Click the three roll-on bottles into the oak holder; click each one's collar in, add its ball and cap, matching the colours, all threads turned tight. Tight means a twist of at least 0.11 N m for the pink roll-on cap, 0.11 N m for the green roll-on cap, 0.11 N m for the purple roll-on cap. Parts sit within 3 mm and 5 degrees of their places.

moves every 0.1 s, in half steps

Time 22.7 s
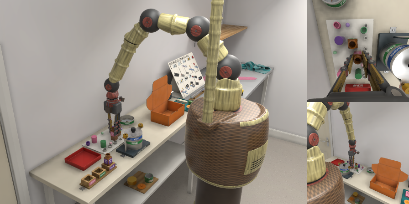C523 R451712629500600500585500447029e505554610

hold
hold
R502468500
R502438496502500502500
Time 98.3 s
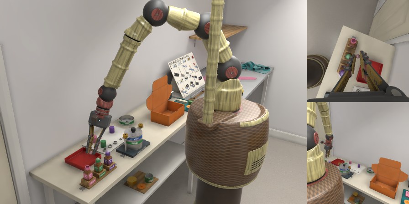C523 R434693548475593474404480521014e508540571

R494488446523490479500
R496494450525492479500
R494496452527492479500
R494500454527492479500
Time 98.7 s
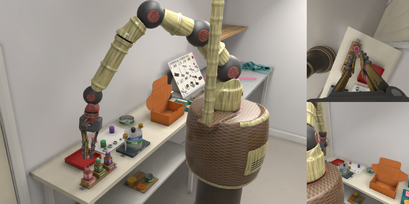C523 R432693537491599489401492512014e504542559

R495514466521494483500
R499534480512496490500
R504532494504498496500
hold
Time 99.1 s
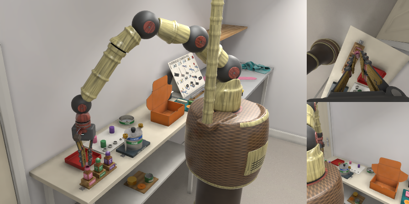C523 R431698532500600500400501508014e499550552

hold
hold
R504500498
R504504498
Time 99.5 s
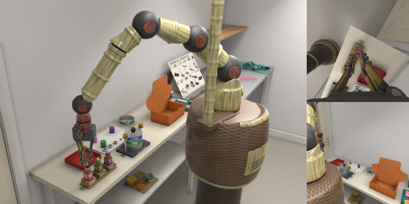C523 R432698532500600500400500508014e499550552

R504508500
R504508500
R504504500
R504500500500500500510
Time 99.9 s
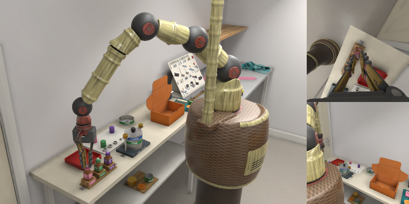C523 R432701532500600500400500508014e499551552

R504496500
hold
hold
hold
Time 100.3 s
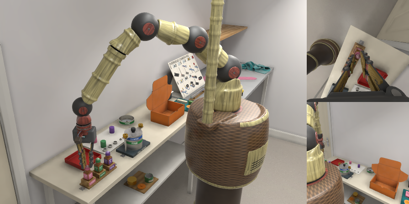C523 R432701532500600500400500508023e499551552

hold
hold
hold
R502470506498498504500
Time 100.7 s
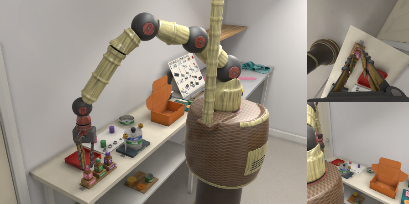C523 R432700532500600500400500508024e499551552

R502446512494496508512
R503448524487492514500
R507474534481490519500
R505490540479488521500
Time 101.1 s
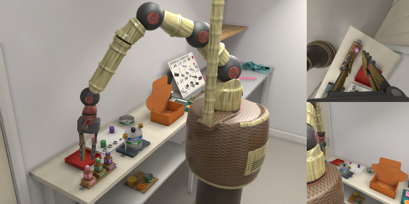C523 R432693536491599491400491504029e503542558

R503490540481488523500
R503490540481488523507
R506490546483488523500
R506490552485486525500
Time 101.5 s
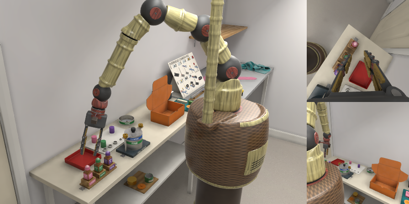C523 R432692544477595477403476498043e508539568

R506490556485484527500
R506492558485484529500
R508494566489482528500
R509496592501476530500
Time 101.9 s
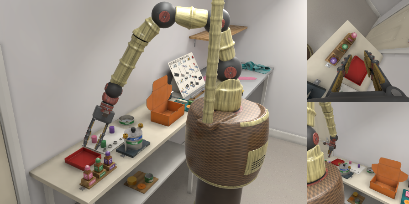C523 R433690559461585463412455489043e518544580

R510498618513470528503
R513506632525468519500
R513514628532470507500
R512526608536472491500
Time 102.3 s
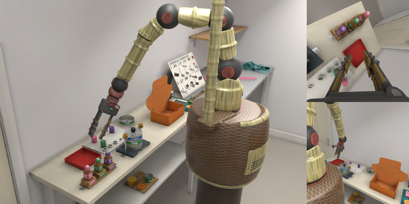C523 R435692585460586469422450462046e524547593

R509534590537476479500
R509538578537478473500e430508514
R508538568533480469500
R512538560531482467500
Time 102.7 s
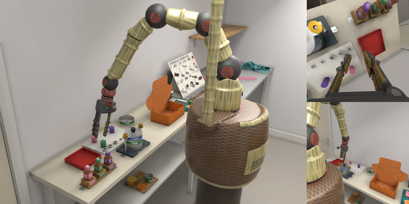C523 R437701601482597485423476441046e512547597

R510540558531482467500
R508544548525486473500
R505548532517490483500
R506536514512496492500
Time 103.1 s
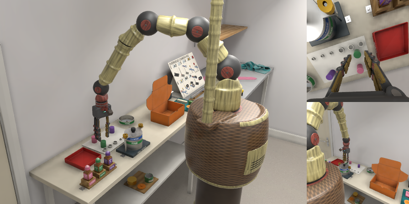C523 R438710610499600498426498433046e502556598

R504516502
R502498498502500500500
hold
hold
